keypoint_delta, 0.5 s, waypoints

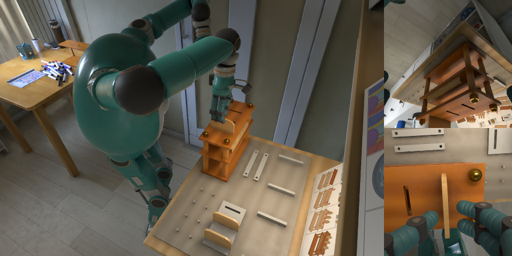R 73 497 623, -2 100 -5, -48 -5 -87, 20, tips 0 -19 145, 12 18 146, -12 18 146. L 43 503 900, 10 87 -49, 99 -3 15, 126, tips 0 75 145, 12 -74 146, -12 -74 147. Base. Camera 753, -3 66 75, 100 5 0

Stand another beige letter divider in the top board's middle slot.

R500492428500501506495500498t500500500i500500500m500500500 L500500500t500500500i500500500m500500500 B500500500
